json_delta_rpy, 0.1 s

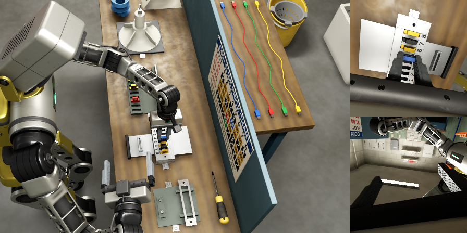R 300 -255 1195, 11 99 -7, -94 8 -33, 110. L 451 -36 901, -7 -19 -98, -100 0 7, 21. Base. Camera 269 -711 2166, 16 51 -85, 98 -18 8

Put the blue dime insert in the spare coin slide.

{"left": {"position": {"x": -0.4, "y": 0.5, "z": -2.1}, "grip": 0.00}}
